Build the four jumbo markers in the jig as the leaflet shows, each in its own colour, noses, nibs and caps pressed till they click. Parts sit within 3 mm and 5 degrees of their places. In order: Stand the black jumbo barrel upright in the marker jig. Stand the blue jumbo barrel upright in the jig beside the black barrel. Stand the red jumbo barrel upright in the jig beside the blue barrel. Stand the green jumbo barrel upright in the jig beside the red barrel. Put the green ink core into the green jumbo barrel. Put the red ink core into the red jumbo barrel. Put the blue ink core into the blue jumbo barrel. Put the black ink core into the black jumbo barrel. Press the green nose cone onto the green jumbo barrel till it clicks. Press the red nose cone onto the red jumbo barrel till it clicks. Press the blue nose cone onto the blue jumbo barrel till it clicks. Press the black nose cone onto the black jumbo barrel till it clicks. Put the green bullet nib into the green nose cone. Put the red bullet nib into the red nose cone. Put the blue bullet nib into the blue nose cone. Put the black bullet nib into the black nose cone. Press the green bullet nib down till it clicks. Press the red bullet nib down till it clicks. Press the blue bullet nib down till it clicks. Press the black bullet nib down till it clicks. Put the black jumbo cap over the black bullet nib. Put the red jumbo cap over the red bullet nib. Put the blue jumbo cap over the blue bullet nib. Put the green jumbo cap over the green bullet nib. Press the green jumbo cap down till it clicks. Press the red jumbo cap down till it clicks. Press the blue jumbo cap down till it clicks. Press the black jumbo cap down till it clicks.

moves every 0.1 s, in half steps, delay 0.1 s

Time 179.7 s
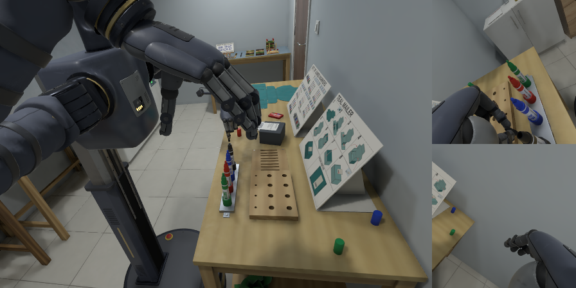C531 R494533321500600500599500488096t515488623i521606624m504606625r487607622l472604602e417533287 L499615458501600495489505599000t515462624i517444625m506455563r490457556l478459551e456570552

L500522500
L500522500t502492498i501508498
L500520500t500497499i500503499
L500516500t500501500i500499500
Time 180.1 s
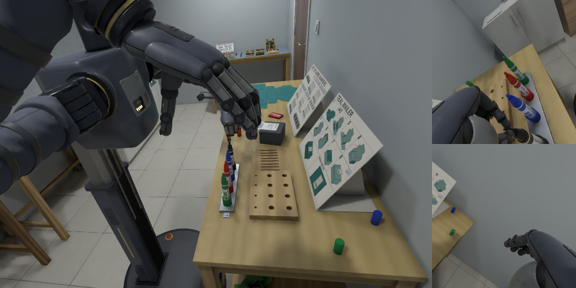C531 R494533321500600500599500488096t515488623i521606624m504606625r487607622l472604602e417533287 L499620458502600495489505599000t515462624i517444625m506455563r490457556l478459551e456572551

Lt500502500i500498500
Lt500502500i500497500
Lt500502500
hold
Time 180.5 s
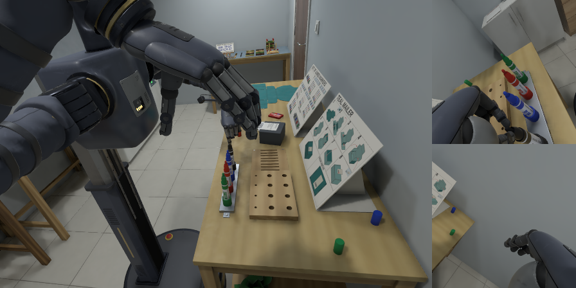C531 R494533321500600500599500488096t515488623i521606624m504606625r487607622l472604602e417533287 L499622458502600495489505599000t515464624i516442625m506456563r490457556l478459551e455572551

Lt500502500m500499504r500502503l500501502
Li499499500m500501504r500503504l500502505
L500494500m500501508r500502507l500501504
L500484500t500501500m500500505r500500504
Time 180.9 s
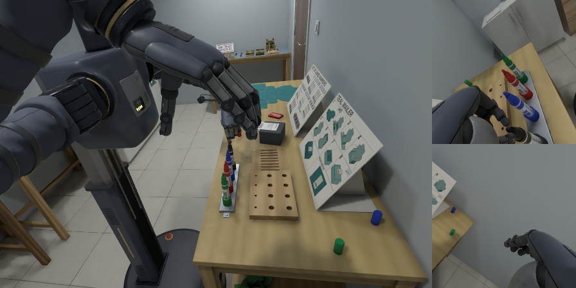C531 R494533321500600500599500488096t515488623i521606624m504606625r487607622l472604602e417533287 L499622458502600496489505599003t515466624i516440625m506455565r490458557l478459552e455572551

L500472500m500499504r500500503l501500502
L500468500m500500502r500500502
L500474500m500500502r500500502
L500482500m500500502r500500502l500500502
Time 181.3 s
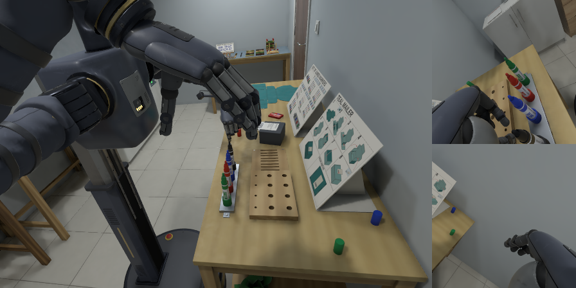C531 R494533321500600500599500488096t515488623i521606624m504606625r487607622l472604602e417533287 L499617458502600496489505599004t515467624i515439625m507456571r490459563l479460557e456571551

Lm500500502r500500502
L500498500l500500502
hold
Lm500500501
Li500499500
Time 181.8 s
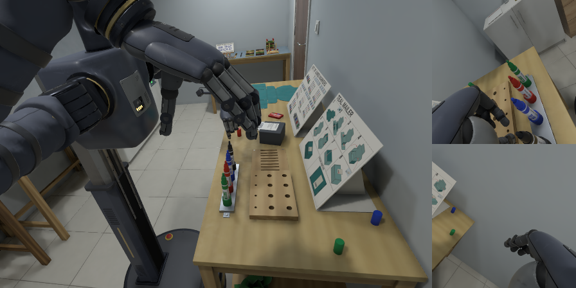C531 R494533321500600500599500488096t515488623i521606624m504606625r487607622l472604602e417533287 L499615458502600496489505599004t515467624i515439625m507456574r490459566l478460559e457570552

Lt514495500i500492501m499501506r500501501
Lt538479492i499461498m498491530r500502515l500501507
Lt549461477i502435486m496449551r496477547l496493530
Lt537448462i509430473m496404532r493425549l487458544
Lt506446456i509457477m498403501r492395515l480423524
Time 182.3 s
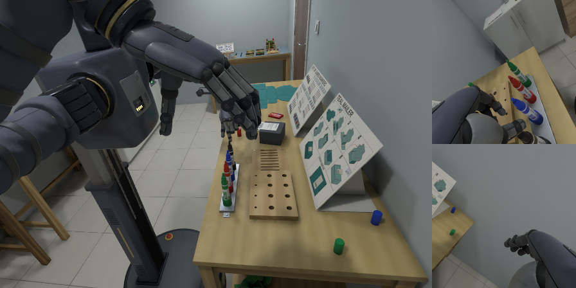C531 R494533321500600500599500488096t515488623i521606624m504606625r487607622l472604602e417533287 L499615458502600496489505599009t550450618i515405625m505448605r490461584l480461568e457570552

Lt493464469i509479483m502439480l484425497
Lt492483485i505492492m503480486l494457485
Lt492494497i503495495m502491491l500485488
Lr500497497l500494495
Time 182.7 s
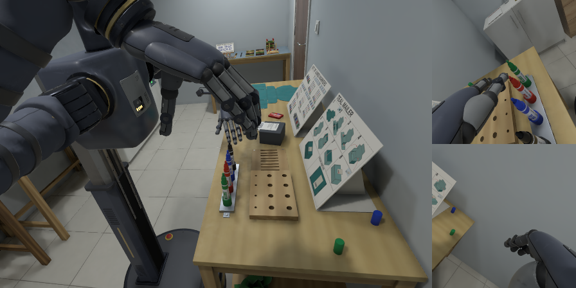C531 R494533321500600500599500488096t515488623i521606624m504606625r487607622l472604602e417533287 L499615458502600496489505599028t560399575i526359599m504352608r482358601l460383590e457570552

L500500488498498499500t496498500
L498500474496494498500
L495502459493486496500t499499499
L494504449488478493500r500500499
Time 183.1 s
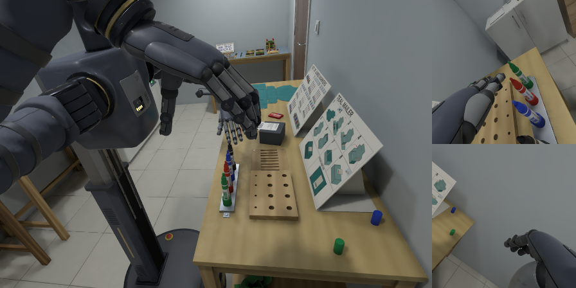C531 R494533321500600500599500488096t515488623i521606624m504606625r487607622l472604602e417533287 L499615457502600495488506599030t556397575i527357597m505347602r482355598l460377585e457572550

L495504443482474490500
L495506443481472489500r501500500
L493506442481470489500t501501500
L494508440481468489500
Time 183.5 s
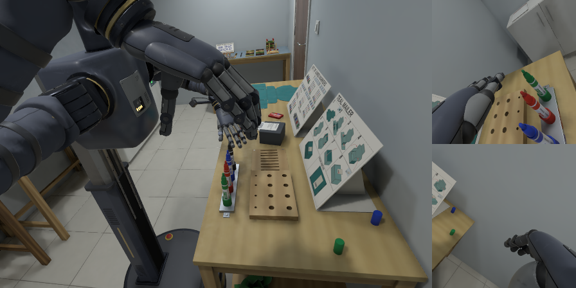C531 R494533321500600500599500488096t515488623i521606624m504606625r487607622l472604602e417533287 L499616443511598484469519593029t555396574i527357597m505347602r482355597l460377585e455581546

L496510441482468488500t500501500
L495510443482470488500t500499500
L495512443482470488500
L495514443482470488500
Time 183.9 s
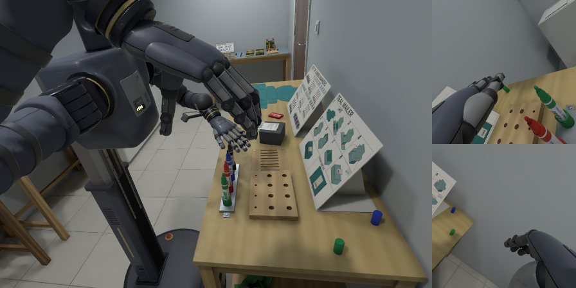C531 R494533321500600500599500488096t515488623i521606624m504606625r487607622l472604602e417533287 L498618429523594474450535580030t556396574i527357597m505347602r483355598l460377585e446599534

L495514443483470489500
L495516443483470489500
L494518444483472489500
L495520447487476491500
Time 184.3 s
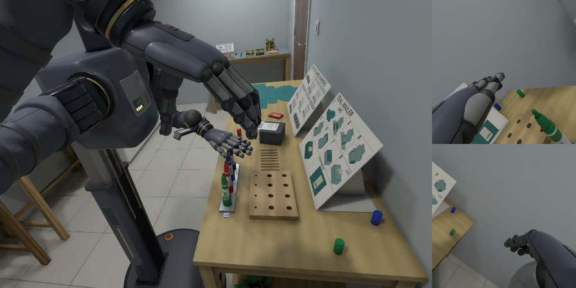C531 R494533321500600500599500488096t515488623i521606624m504606625r487607622l472604602e417533287 L498621416537587468437549560029t556396574i527357597m505347602r483355598l460377585e427614513

L496528441492484493500
L498538437
L499548456498498499500
L500552479
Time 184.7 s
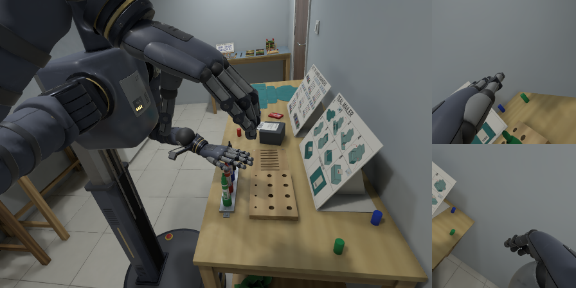C531 R494533321500600500599500488096t515488623i521606624m504606625r487607622l472604602e417533287 L497627403545583468433556549029t556396574i527357597m505347602r483355598l460377585e412618493

L498548495
L500538500
L500530500
L500524500
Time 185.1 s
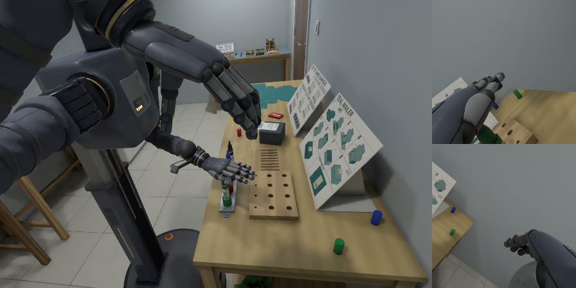C531 R494533321500600500599500488096t515488623i521606624m504606625r487607622l472604602e417533287 L497637400545583467433556548029t556396574i527357597m505347602r483355598l460377585e409618490

L500520500
L501520503
L501516503
hold
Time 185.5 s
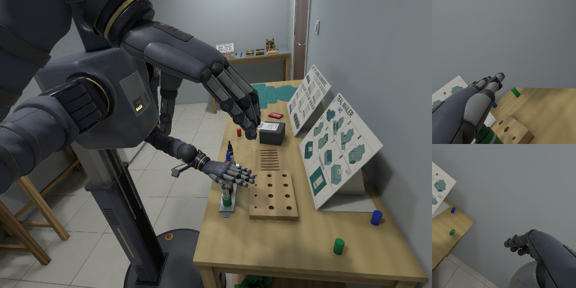C531 R494533321500600500599500488096t515488623i521606624m504606625r487607622l472604602e417533287 L497640400546583467433556548029t556396574i527356597m505347602r483355598l460377585e408618489

hold
hold
L499504502
L501490503
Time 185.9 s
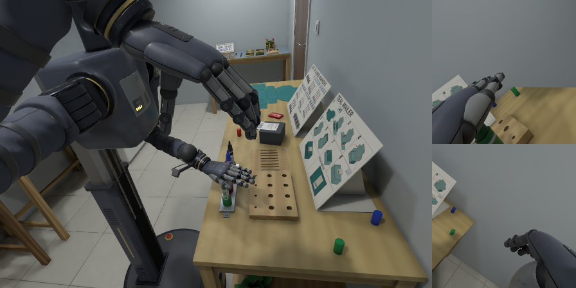C531 R494533321500600500599500488096t515488623i521606624m504606625r487607622l472604602e417533287 L497640400545583467432556548029t556396574i527356597m505347602r483355598l460377585e408618489

L502466505
L503442511499496497500
L506442531499492497500e500496513
L511456551500488500500e494494524
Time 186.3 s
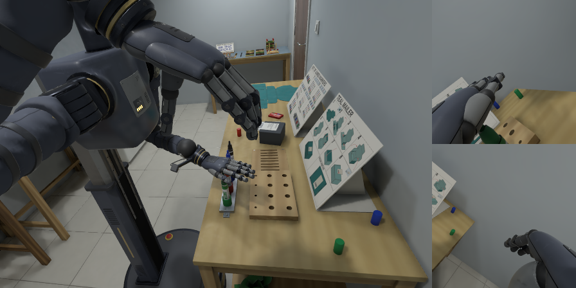C531 R494533321500600500599500488096t515488623i521606624m504606625r487607622l472604602e417533287 L497634401546583468432556548029t556396574i527356597m505347602r483355598l460377585e409618490

L514486567500486500500e482490529
L514516567500486500500e473488529
L510536549500488500500
L505542528500490500500
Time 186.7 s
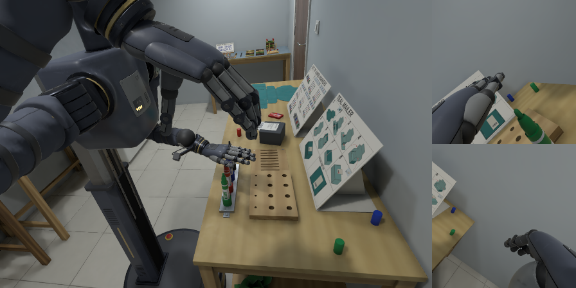C531 R494533321500600500599500488096t515488623i521606624m504606625r487607622l472604602e417533287 L500630414549583473428556540029t556396574i527356597m505347602r483355598l460377585e405616496

L503538511
L501530503
L499524502
L499520502
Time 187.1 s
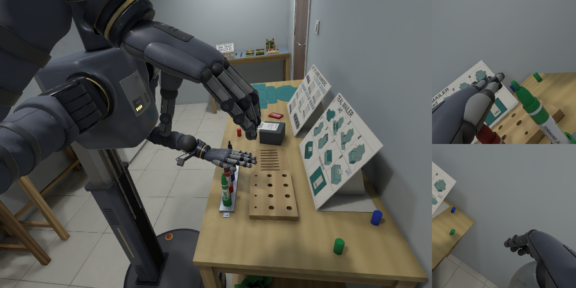C531 R494533321500600500599500488096t515488623i521606624m504606625r487607622l472604602e417533287 L501637418550583475426556537029t556396574i527356597m505347602r483355598l460377585e401615495

L500518500
L500520500
hold
hold
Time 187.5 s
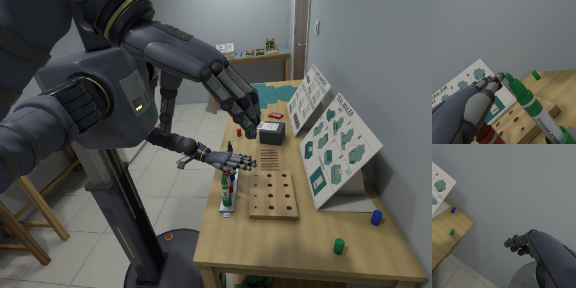C531 R494533321500600500599500488096t515488623i521606624m504606625r487607622l472604602e417533287 L501641418550583475426556537029t556396574i527356597m505347602r483355598l460377585e400615494

L502512501
hold
hold
L500516500
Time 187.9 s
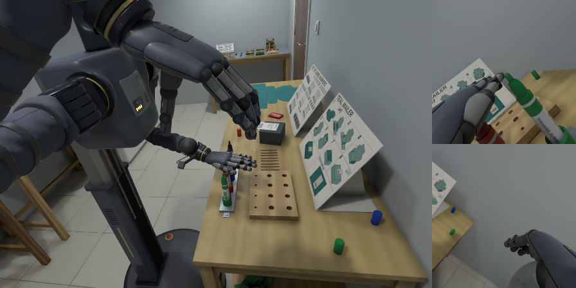C531 R494533321500600500599500488096t515488623i521606624m504606625r487607622l472604602e417533287 L501641418550583475426556537029t556396574i527356597m505347602r483355598l460377585e400615494

L502520501
L501522503
L501524503
hold
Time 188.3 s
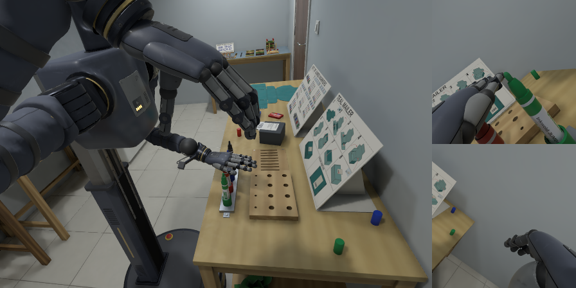C531 R494533321500600500599500488096t515488623i521606624m504606625r487607622l472604602e417533287 L501641418549583475426556537029t556396574i527356597m505347602r483355598l460377585e400615494

hold
L502524501
hold
L501522503
L501510503
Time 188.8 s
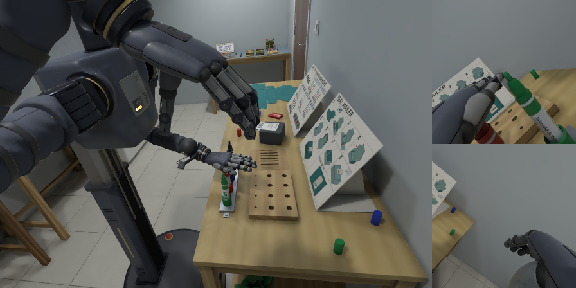C531 R493533321500600500599500488096t515488623i521606624m504606625r487607622l472604602e416533287 L500641418549584475425555538029t556396574i527356597m505347602r483355598l460377585e401615494

L502496501
L504466502
L504438509
L505434532
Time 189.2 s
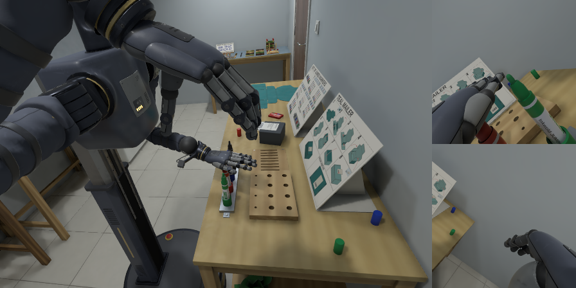C531 R494533321500600500599500488096t515488623i521606624m504606625r487607622l472604602e417533287 L501638418549584475425555538029t556396574i527356597m505347602r483355598l460377585e401615495

L508452557
L511488568
L512522566
L507542545e493482537
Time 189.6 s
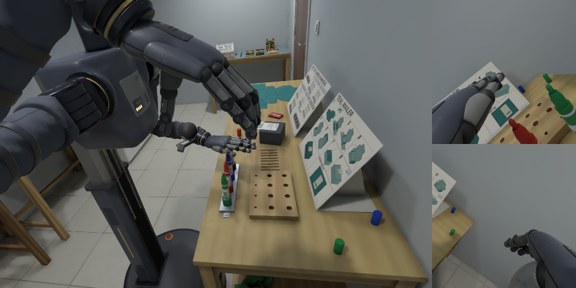C531 R494533321500600500599500488096t515488623i521606624m504606625r487607622l472604602e417533287 L502629429550583475426556537029t556396574i527356597m505347602r483355598l460377585e404613507

L502546522e490492510
L501538507e489498494
L500528500e491500491
L500522500e492502489
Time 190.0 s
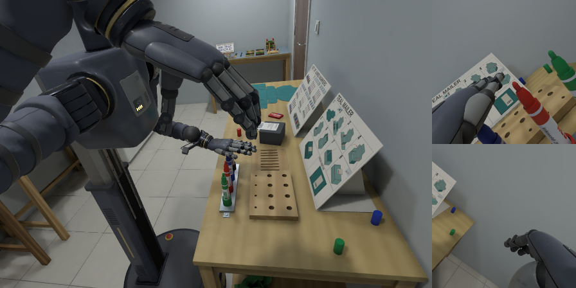C531 R494533321500600500599500488096t515488623i521606624m504606625r487607622l472604602e417533287 L503638435550583475426556537029t556396574i527356597m505347602r483355598l460377585e402610511

L500522500e494502490
L499524502e493502492
L500522500e494502490
Le495502493
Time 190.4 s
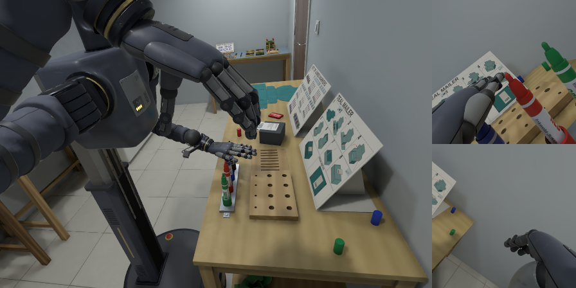C531 R494533321500600500599500488096t515488623i521606624m504606625r487607622l472604602e417532287 L503641435550583474426556537029t556396574i527356597m505347602r483355598l460377585e401611510

hold
hold
hold
L502506501
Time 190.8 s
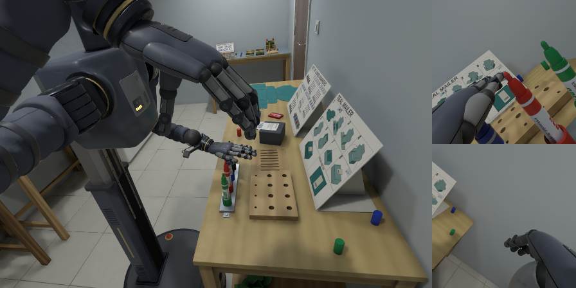C531 R494533321500600500599500488096t515488623i521606624m504606625r487607622l472604602e416533287 L503641435549583475426555537029t556396574i527356597m505347602r483355598l460377585e402611510

L502490501
L503462504
L503436511
L504438534
